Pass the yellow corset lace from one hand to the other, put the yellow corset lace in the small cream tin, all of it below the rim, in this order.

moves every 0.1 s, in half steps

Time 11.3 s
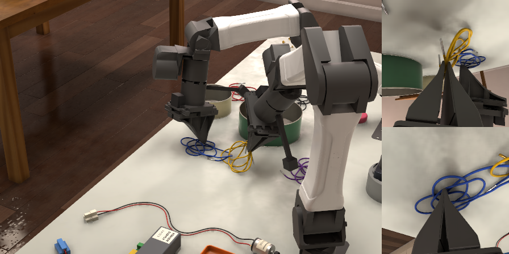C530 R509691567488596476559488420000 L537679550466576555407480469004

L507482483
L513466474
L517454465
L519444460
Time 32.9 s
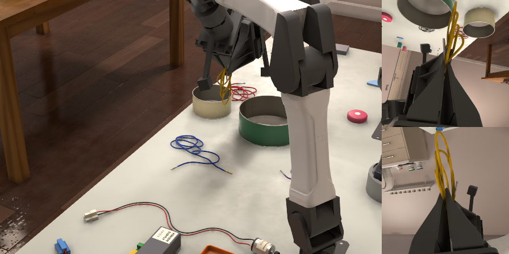C530 R521641562440527425579506439003 L522636563529568567410495543003

hold
hold
L500502500500498500532
hold
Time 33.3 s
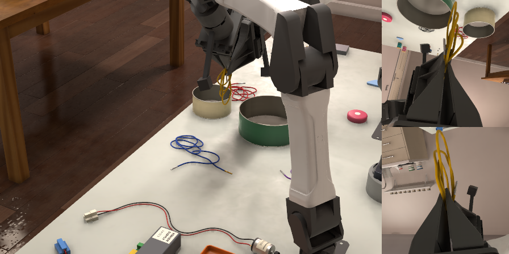C530 R521641562440527425579506439003 L522636563529568568410495543009

hold
L498500501500498500500
R497502504 L497496499
R495506516505506493500 L494494485
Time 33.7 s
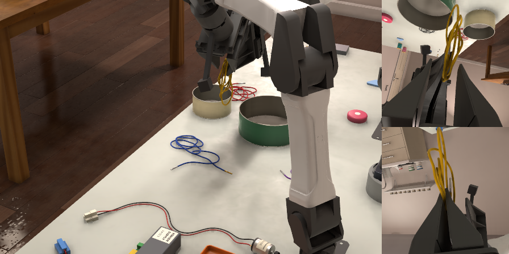C530 R521641562440527425579506439003 L522637563529568567410496543035

R491514533510512485500 L491492466
R488522552518518474500 L486488437
R487536571525524463500 L480484410
R491548583531528456500 L482480392
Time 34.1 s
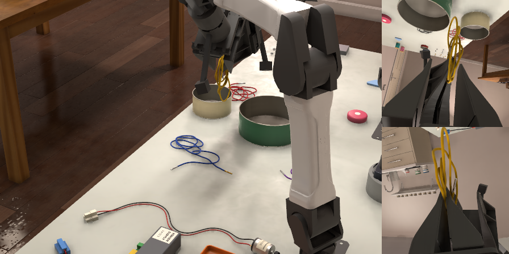C530 R518640567437533430576505435003 L518635557526568568409495540035

R498556588532530450500 L484480383
R504562591535532447500 L492484390
R509562591535532444500 L499488407
R511560594535532444500 L510492435
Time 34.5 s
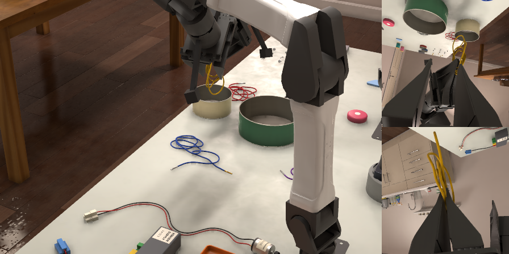C530 R514644578436553444566501425003 L513632541525568569408494539035

R513558595535532444500
R517556598535532444500
R519554597535532444500
R518552595535530444500
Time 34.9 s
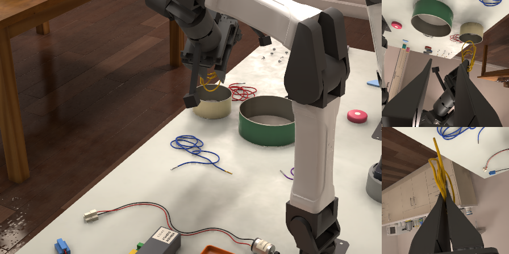C530 R512649591443572462554499416003 L514632536527569567409495541035

R519550592535530444500
R522546586533528448500
R528540576530526451500
R534530557522520461500
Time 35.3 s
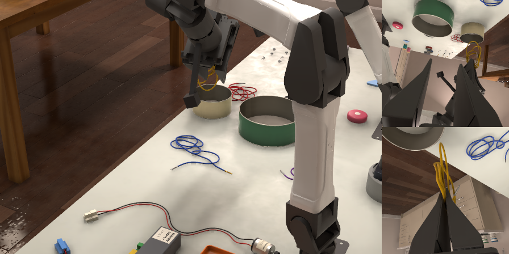C530 R509655602454587479544501410003 L514632536528569567409495542035

hold
R531514519509510479500
hold
hold
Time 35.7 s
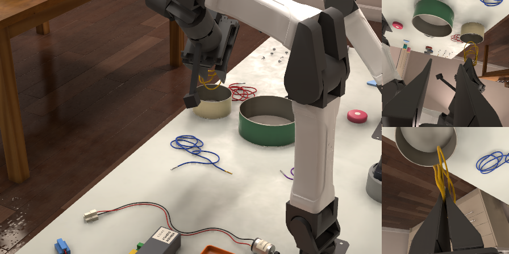C530 R512657606463592486539502408003 L514632536528569567409495542035

hold
hold
R509526509503504489500
R516550512507506483500
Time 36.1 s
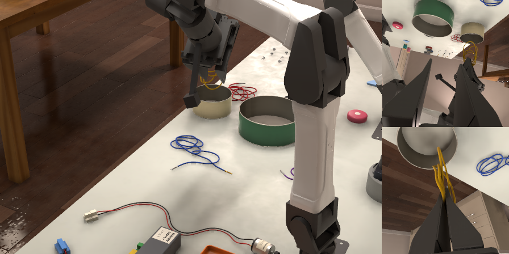C530 R513657606464593487539502408003 L514632536528569567409495542035

R519578514510506476500
R522596515510508476500
R510604518508506482500
R495602521507506492500
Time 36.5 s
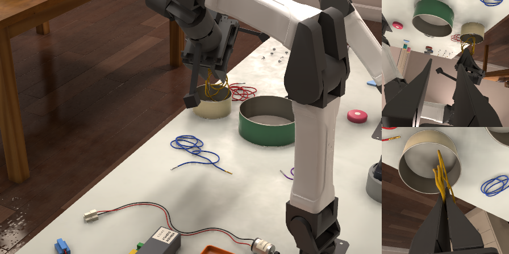C530 R517669608477597490538499407003 L514632536528569567409495542035

R478590526
R467576532
R464564534
R467556532
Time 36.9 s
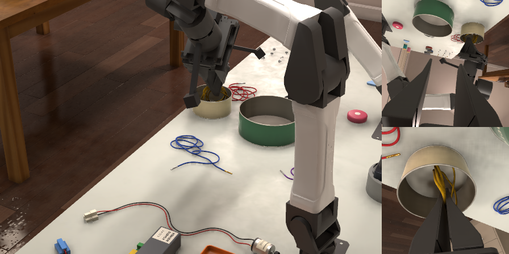C530 R516682611479597491535499406003 L514632536528569567409495542035

R475552525
R481546520
R485534515
hold
